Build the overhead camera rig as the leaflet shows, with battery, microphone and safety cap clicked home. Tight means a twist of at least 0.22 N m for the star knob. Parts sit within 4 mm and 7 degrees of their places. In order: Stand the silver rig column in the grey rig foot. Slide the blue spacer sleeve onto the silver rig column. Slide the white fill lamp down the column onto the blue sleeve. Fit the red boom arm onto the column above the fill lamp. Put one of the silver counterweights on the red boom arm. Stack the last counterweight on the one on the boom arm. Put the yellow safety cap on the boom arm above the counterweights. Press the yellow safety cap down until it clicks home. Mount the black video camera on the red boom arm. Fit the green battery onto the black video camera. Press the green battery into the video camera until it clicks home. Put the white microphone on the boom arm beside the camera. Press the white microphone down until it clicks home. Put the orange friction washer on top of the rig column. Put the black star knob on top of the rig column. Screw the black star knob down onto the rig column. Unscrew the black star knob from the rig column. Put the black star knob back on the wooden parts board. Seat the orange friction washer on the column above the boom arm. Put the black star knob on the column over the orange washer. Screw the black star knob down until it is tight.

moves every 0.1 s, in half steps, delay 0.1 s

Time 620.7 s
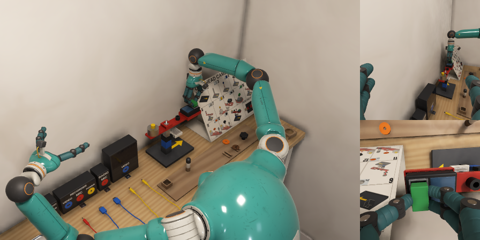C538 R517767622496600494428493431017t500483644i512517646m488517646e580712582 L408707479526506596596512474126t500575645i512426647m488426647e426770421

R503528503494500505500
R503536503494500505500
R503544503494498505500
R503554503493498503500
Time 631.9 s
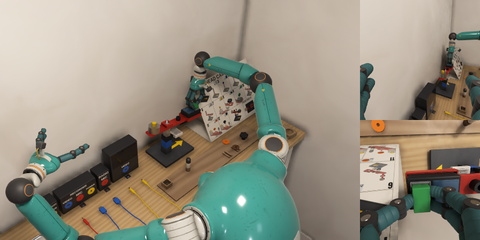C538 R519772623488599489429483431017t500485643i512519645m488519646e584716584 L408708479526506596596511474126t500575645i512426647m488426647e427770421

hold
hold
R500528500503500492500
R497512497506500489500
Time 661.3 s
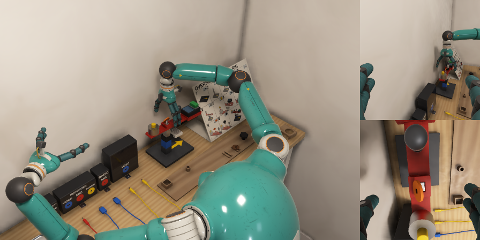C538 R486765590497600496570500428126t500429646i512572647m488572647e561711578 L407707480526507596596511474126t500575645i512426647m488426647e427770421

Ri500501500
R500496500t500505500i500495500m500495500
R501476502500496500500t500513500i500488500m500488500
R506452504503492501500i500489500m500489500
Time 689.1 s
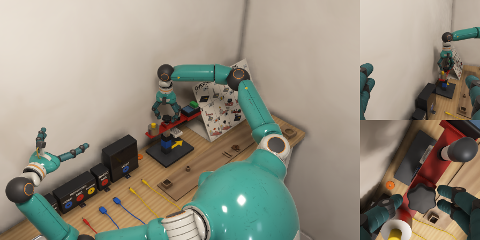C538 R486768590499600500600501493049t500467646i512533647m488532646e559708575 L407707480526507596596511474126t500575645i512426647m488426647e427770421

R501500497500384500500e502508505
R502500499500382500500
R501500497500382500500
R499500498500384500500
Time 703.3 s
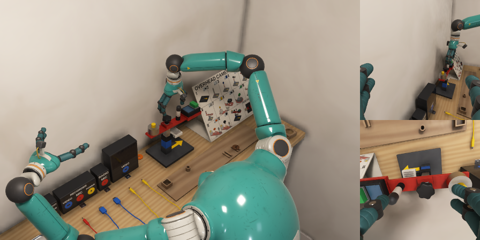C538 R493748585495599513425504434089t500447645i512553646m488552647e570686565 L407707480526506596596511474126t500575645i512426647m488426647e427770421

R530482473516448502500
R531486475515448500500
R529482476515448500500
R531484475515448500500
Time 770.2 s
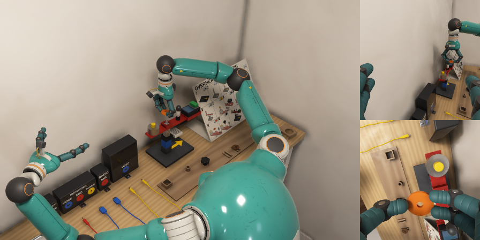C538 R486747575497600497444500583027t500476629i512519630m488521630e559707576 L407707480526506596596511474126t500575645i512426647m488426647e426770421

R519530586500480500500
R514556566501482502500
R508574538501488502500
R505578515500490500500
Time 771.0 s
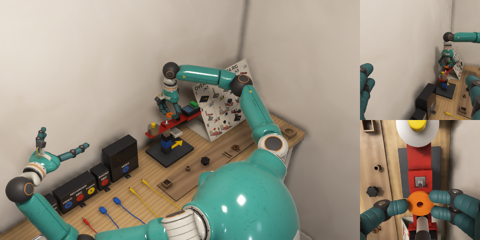C538 R490768593496600497430500571027t500476629i512519630m488521630e564718581 L407707479526506596596511474126t500575645i512426647m488426647e427770421

R500500500
hold
R499500498499500498500
R490504493498500495500
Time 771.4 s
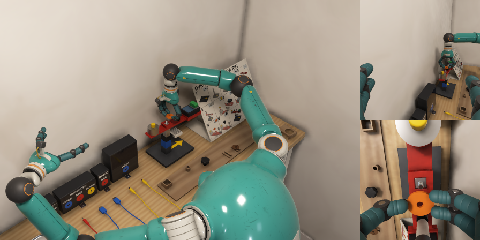C538 R490769593496600497429500571027t500476629i512519630m488521630e565719581 L407707480526507596596511474126t500575645i512426647m488426647e427770421

R484508488498500490500
R484510488498500490500
R487510491499500494500
R493506494
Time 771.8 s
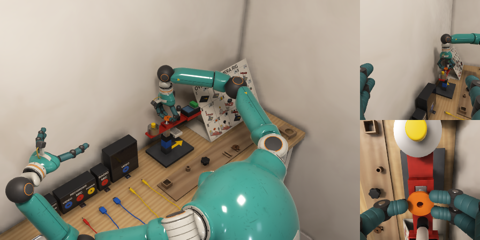C538 R487771591502600495430505571027t500476629i512519630m488521630e559720580 L407708480526507596596511474126t500575645i512426647m488426647e427770421

hold
hold
hold
R500504500
R500508500
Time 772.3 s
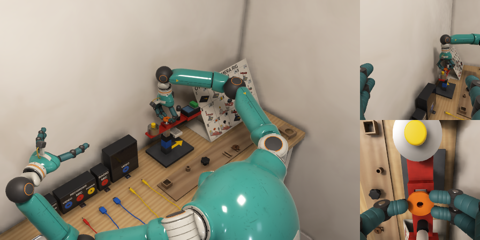C538 R486771590503600495430505571027t500476629i512519630m488521630e557720579 L407707480526507596596511474126t500575645i512426647m488426647e427770421

R500510500
R500508500
R500508500
R500508500
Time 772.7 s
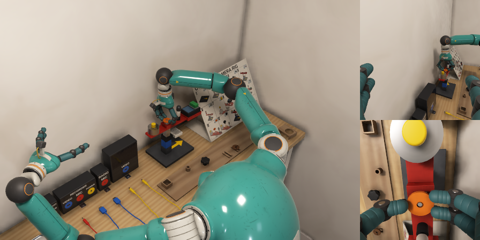C538 R486773590503600495430505571027t500476629i512519630m488521630e557721579 L407707480526507596596511474126t500575645i512426647m488426647e427770421

R500506500499500498500
hold
hold
hold
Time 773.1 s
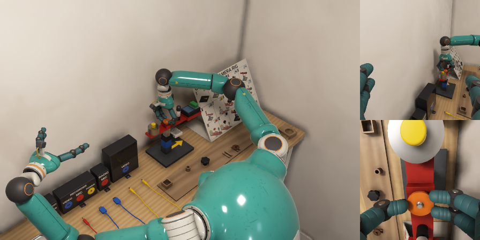C538 R486774590504600495430506571027t500476629i512519630m488521630e557722579 L407707480526507596596511474126t500575645i512426647m488426647e427770421

R500504500
R500508500
R500510500
R500508500t500503499i500499500m500497499
Rt500501500m500499500
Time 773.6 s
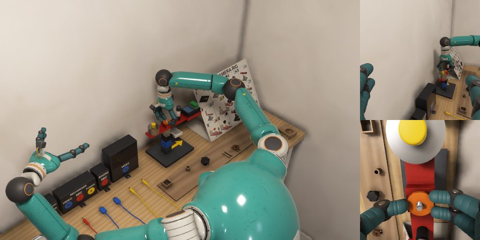C538 R486776590504600495430506571027t500476629i512519630m488521630e557722580 L407707480526507596596511474126t500575645i512426647m488426647e427770421

R500502500t500499500i500501500m500501500
Rt500498500i500502500m500502500
Rt500496500i500504500m500504500
Rt500495500i500506501m500505500
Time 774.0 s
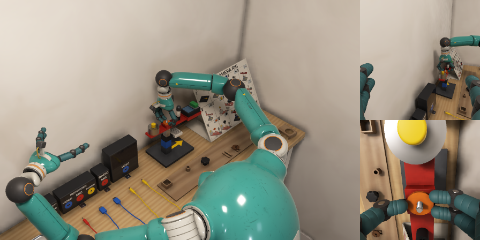C538 R486776590504600495430506571028t500476630i512519630m488522630e557722580 L407707480526507596596511474126t500575645i512426647m488426647e427770421

Rt500492500i500513501m500508500
Rt500494500i500514501m500507500
Ri500513501
Rt500499500i500505501
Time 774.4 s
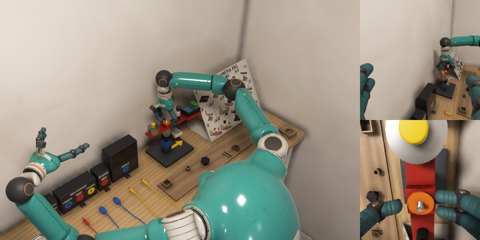C538 R486776590504600495430506571044t500468630i512529630m488529631e557722580 L407707480526507596596511474126t500575645i512426647m488426647e427770421

Ri500499500
Ri500497500
Ri500497500
hold
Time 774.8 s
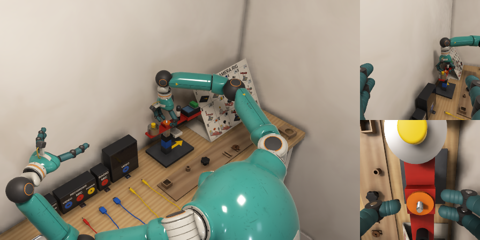C538 R486776590504600495430506571049t500467629i512534631m488531631e557722580 L407707480526507596596511474126t500575645i512426647m488426647e427770421

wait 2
R500476500
R499454503
R499446503
R498454501
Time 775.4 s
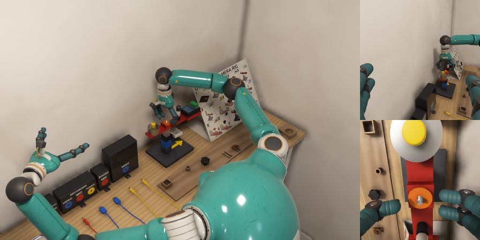C538 R486773590504600495430506571048t500467630i512532631m488531631e557720579 L407707480526507596596511474126t500575645i512426647m488426647e427770421

R498474501
R500492500
hold
hold
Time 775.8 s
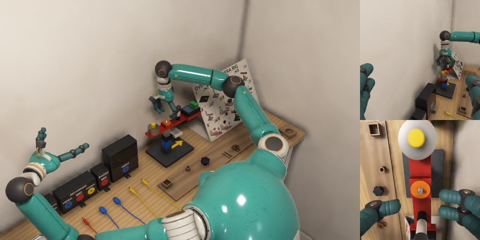C538 R486765591504600495430506571048t500467630i512532631m488531631e556718578 L407708480526507596596511474126t500575645i512426647m488426647e427770421

hold
Rt500496505i500505505m500505505
Rt500485513i500518514m500518514
Rt500471516i500532515m500533515
Rt500465510i500534509m500535509
Rm500523503
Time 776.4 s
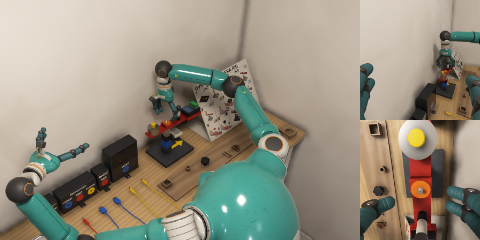C538 R486765591504600495430506571082t500451643i512551644m488550644e556718578 L407707480526507596596511474126t500575645i512426647m488426647e427770421

Rt500486499i500511500m500510500
Rm500503500
hold
R500496500t500505500i500495500m500495500
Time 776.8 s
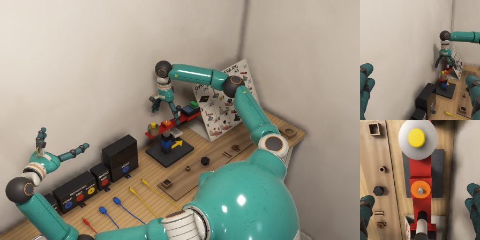C538 R486765591504600495430506571126t500425645i512574646m488574646e556718578 L407707480526507596596511474126t500575645i512426647m488426647e427770421

R502476499501506502500t500513500i500487500m500488500
R505450498502514505500m500488500
R527434488509522511500t500510500i500489500m500489500
R550434480518530520500t500507500i500489500m500489500
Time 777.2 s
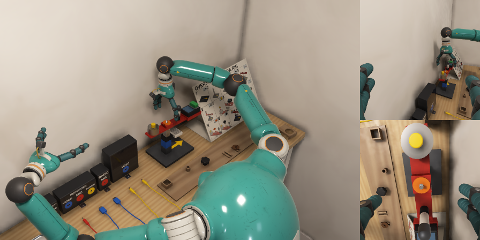C538 R487758590500600496435503576108t500437646i512562647m488562647e557715578 L407707480526506596596511474126t500575645i512426647m488426647e427770421

R566458475521532528500t500505500i500488500m500489500
R572484470522528530500t500505500i500489500m500489500e629478510
R577508466520530526500t500506500i500489500m500489500
R583528461518534525500t500508500i500488500m500489500
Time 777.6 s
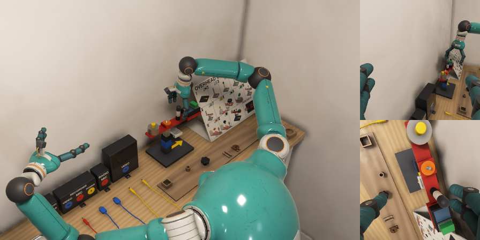C538 R501750585482597515455478587088t500444646i512549647m488549647e581709581 L408707480526507596596511474126t500575645i512426647m488426647e427770421

R579554462507538516500t500508500i500488500m500488500
R569574469495538502500t500509500i500495500m500495500
R555588475483538492500t500509500i500496500m500495500
R546594480477536488500t500509500
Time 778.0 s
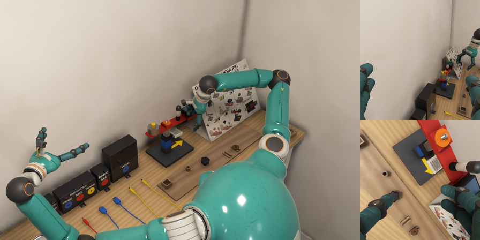C538 R517763578480595524483473595067t500454646i512538647m488538647e601711580 L408707480526506596596511474126t500575645i512426647m488426647e427770421

R543596483476536486500t500499500i500499500m500499500e508524507
R543596483476534486500t500501499i500496499m500496499e505524506
R541596484477534488500t500504500i500499500m500499500e508528507
R539594485477532488500t500505500e508530507
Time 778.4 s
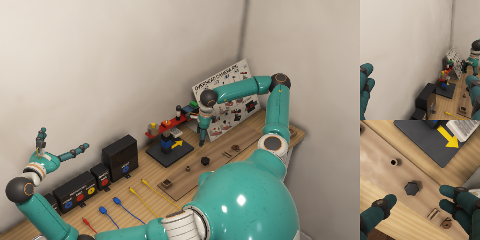C538 R525782575492599512505489599061t500458646i512536647m488536647e603716582 L407707480526507596596511474126t500575645i512426647m488426647e427770421

R529582487483526490500t500501500
R515562493491518495500t500503499i500497499m500497499
R505540498t500502500i500500499m500500499
R502516499500502500500i500501500m500501500
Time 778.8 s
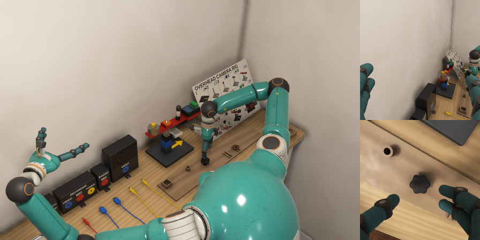C538 R532799572500600500524500597056t500462646i512535647m488535647e603722583 L407707480526507596596511474126t500575645i512426647m488426647e427770421

hold
hold
R498516501
R498536501
R497546499
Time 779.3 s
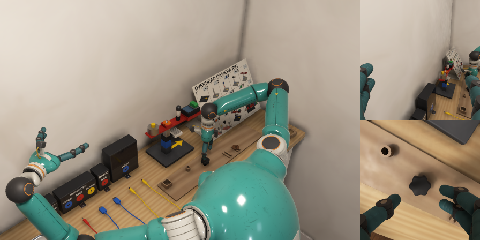C538 R532803572500600500525500597055t500464646i512535646m488535647e603724584 L407707480526506596596511474126t500575645i512426647m488426647e427770421

R497546499
R500538500
R499528498t500505500i500496500m500496500
R500516500i500495500m500495500
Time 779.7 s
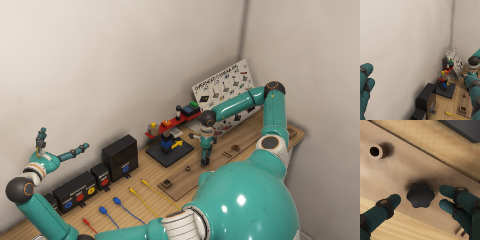C538 R532812572500600500525500597055t500464646i512536647m488535647e600728585 L407707480526507596596511474126t500575645i512426647m488426647e427770421

Rt500506500i500495500m500495500
Rt500506500i500495500m500495500
Rt500506500i500495500m500495500
Rt500506500i500495500m500495500
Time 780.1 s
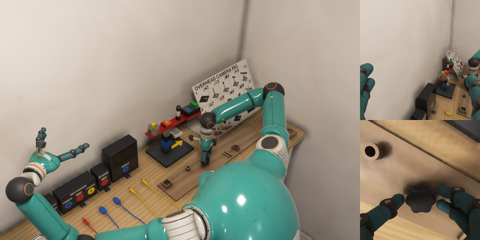C538 R531815572500600500525500597045t500469646i512531647m488531647e600730585 L407707480526507596596511474126t500575645i512426647m488426647e427770421

Rt500506500i500495500m500495500
Rt500506500i500495500m500495500
Rt500501500i500495500m500500499
Rt500506498i500497499m500496499
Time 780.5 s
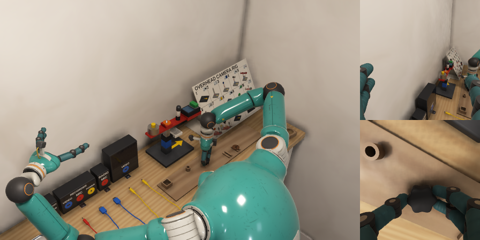C538 R531814572500600500525500597033t500476646i512525647m488526647e600729585 L407707480526507596596511474126t500575645i512426647m488426647e427770421

Rt500514495i500491497m500490497
Rt500521492i500486496m500485496
R500496500t500516494i500489497m500488497
R498478501500498500500i500488497m500487497
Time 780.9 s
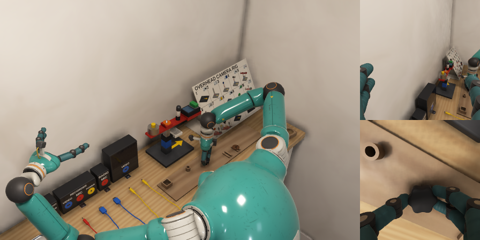C538 R532814572500600500525500597030t500478645i512525647m488526646e600729585 L407707480526507596596511474126t500575645i512426647m488426647e427770421

R493454503500492500500
R483430510500476500500e498466495
R472414515500464500500e489462494
R466406517500458500500e485466496
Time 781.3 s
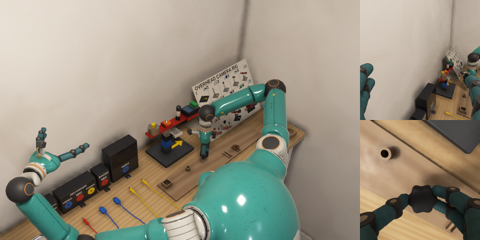C538 R530805573500600500517500599030t500478645i512525647m488526647e600725584 L407707480526507596596511474126t500575645i512426647m488426647e427770421

R464404518500456500500t500516494i500487496m500486496e480470496
R464406518500456500500e479472496
R464402518500456500500t500517494i500486496m500485496e476470495
R467408519499456498500e470474496
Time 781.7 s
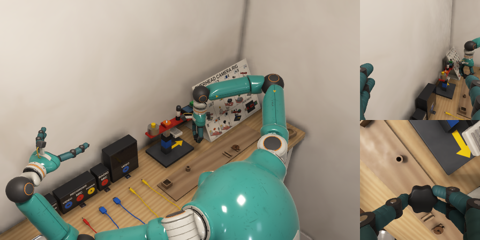C538 R522784577499600500484499599030t500478645i512525647m488526647e597718583 L407707480526506596596512474126t500575645i512426647m488426647e427770421

R463402521500454500500t500518493
R454412525500452500500i500485495m500484495
R443426530500450500500
R427448537500450500500t500520492i500484495m500483495
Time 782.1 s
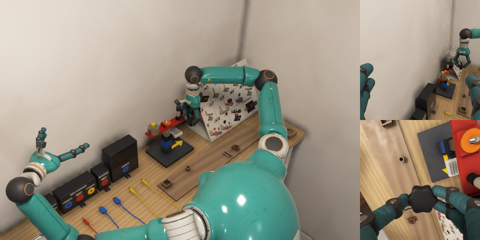C538 R514763581499600500452500587030t500478645i512524646m488525647e589713582 L408707480526507596596511474126t500575645i512426647m488426647e427770421

R414470543500452500500
R410490545500454500500t500521492i500483495m500482495
R419502543501458502500
R445520529501468502500
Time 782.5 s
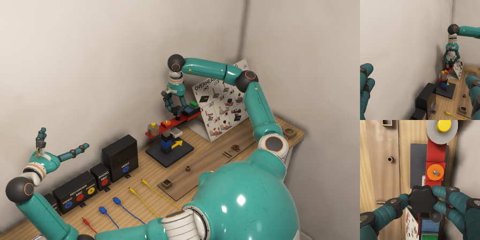C538 R494756590499600498421500561030t500478645i512524646m488525646e569713581 L407708480526507596596511474126t500575645i512426647m488426647e427770421

R472532517501480502500e474512496
R491524509501490502500
R499508503
hold
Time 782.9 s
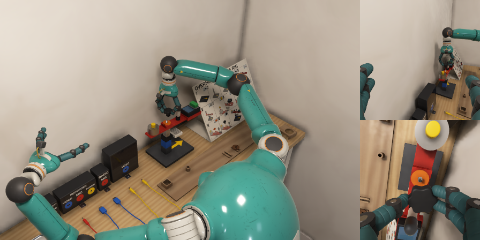C538 R488760594498600498414500550030t500478645i512524646m488525647e561716579 L407707480526507596596511474126t500575645i512426647m488426647e427770421

hold
R497504493502500499500
R493508485
R492508482
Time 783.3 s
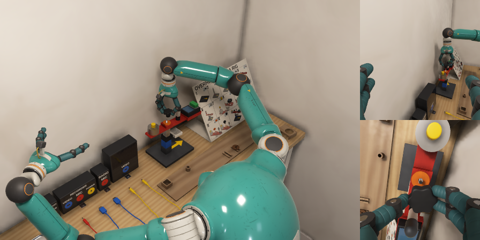C538 R488761593499600499413499550030t500478645i512524646m488525647e561716579 L407707480526507596596511474126t500575645i512426647m488426647e427770421

R493508485
R496508491
R498512496
R500514500
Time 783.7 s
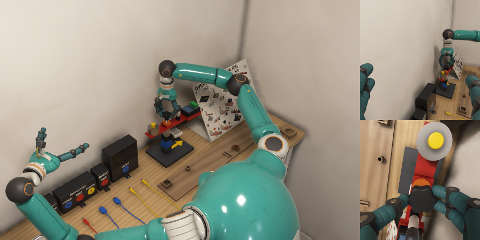C538 R487763590499600499414499550030t500478645i512524646m488525647e560716579 L407707480526507596596511474126t500575645i512426647m488426647e427770421

R500514500
R500514500
R500514500
R500508500
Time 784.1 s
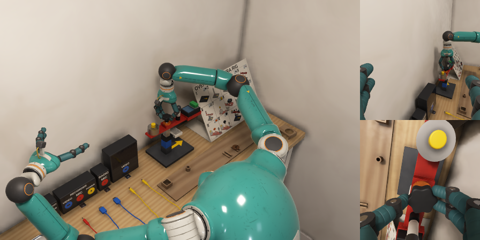C538 R487766590499600499414499550030t500478645i512524646m488525647e560718580 L407707480526507596596511474126t500575645i512426647m488426647e427770421

hold
R500502500
hold
R500502500499508498500t500525489i500481493m500480493
R499502498501548497500t500528487i500478492m500477492
R499502498502590499500
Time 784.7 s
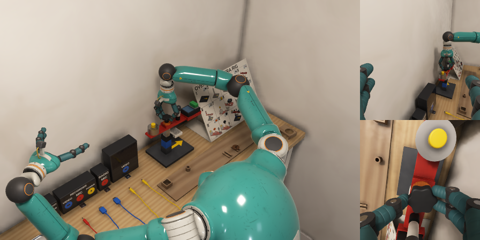C538 R487766590499600499415499552030t500478645i512524646m488525646e561718580 L407707480526507596596511474126t500575645i512426647m488426647e427770421

R499502498500608500500t500529486i500478492m500476491
R500502500500612500500e498486496
R498502501500614500500
R500502500500614500500
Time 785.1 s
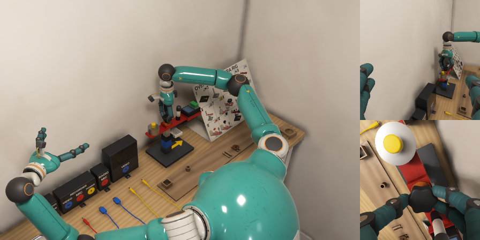C538 R486767590499600500472500596029t500478645i512524646m488525646e560716579 L407708480526507596596511474126t500575645i512426647m488426647e427770421

R500502500500614500500
R501502502500614500500
R501502502500612500500e498486495
R501502502500612500500
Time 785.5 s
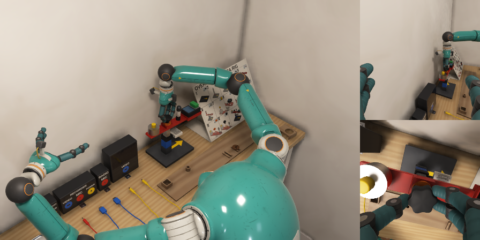C538 R486767590499600499545501589029t500478645i512524646m488525646e560714579 L407707480526507596596511474126t500575645i512426647m488426647e426770421

R501502502502614499500
R499502503502614499500
R499502503500614500500
R501502502500612500500
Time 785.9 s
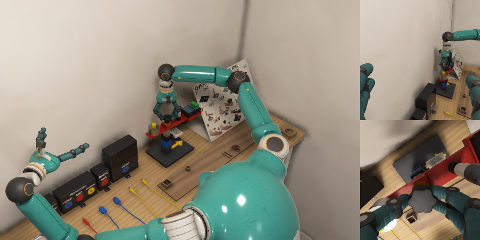C538 R486767590499600500599501515029t500478645i512524646m488525646e560712578 L407707480526507596596511474126t500575645i512426647m488426647e427770421

R503500501499614498500e497482493
R500500500499614498500
R500502500502614499500
R502500499502612499500
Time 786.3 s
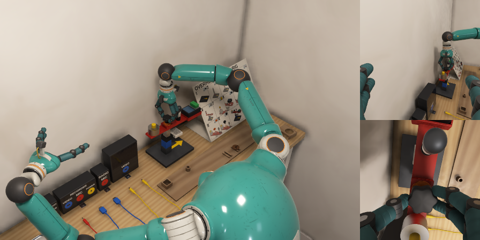C538 R486767591499600499583500444029t500478645i512524646m488525646e560709576 L407708480526507596596511474126t500575645i512426647m488426647e427770421

R503500501502612499500
R503500501500614500500
R502500499500614500500e498480490
R502500499502612499500
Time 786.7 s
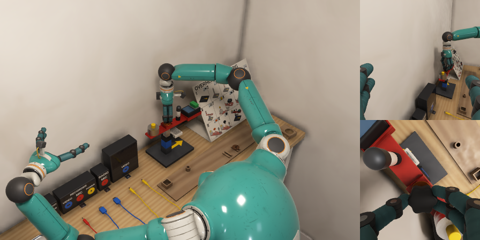C538 R486767591499600499502499400029t500478645i512524646m488525646e560706575 L407707480526506596596511474126t500575645i512426647m488426647e427770421

R502500499502612499500
R502500499502612499500
R503500501501614497500
R500500500499606498500t500522491i500483494m500482494
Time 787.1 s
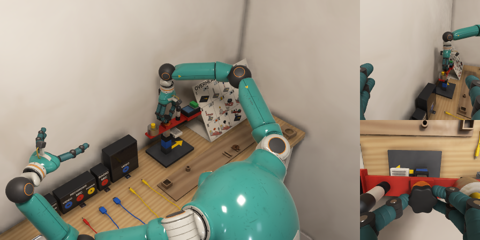C538 R487767590499600499426499432029t500478645i512524646m488525646e560703573 L407707480526507596596511474126t500575645i512426647m488426647e427770421

R500500500502568499500t500508498i500494499m500493499
R502500499502526499500t500499500i500501500m500501500
Rt500498500i500502500m500502500
Rt500498499i500503500m500503500
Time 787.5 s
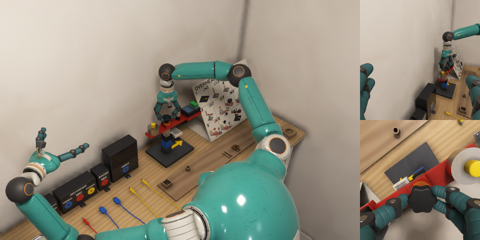C538 R487767590499600499402498478032t500476646i512525646m488526646e559701572 L407707480526506596596511474126t500575645i512426647m488426647e427770421

Rt500497499i500504500m500504500
Rt500491500i500508500m500508500
R500500500500502500500i500506500m500505500
Ri500503500m500502500
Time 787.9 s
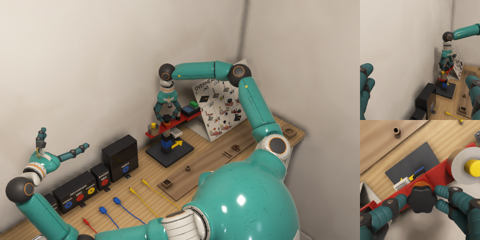C538 R487767590499600499402499478041t500472645i512529646m488531646e559701572 L407707480526507596596511474126t500575645i512426647m488426647e427770421

R500500500500498500500t500498500
R498500501500464500500
R498502501500420500500
R500502500500394500500
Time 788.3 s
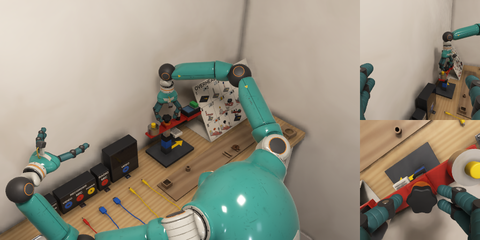C538 R487767590499600499403499475049t500466645i512533646m488533646e559701572 L407707480526507596596511474126t500575645i512426647m488426647e427770421

R499500503500386500500e501512506
R498500501498384501500
R497500499498384501500
R498502501500384500500
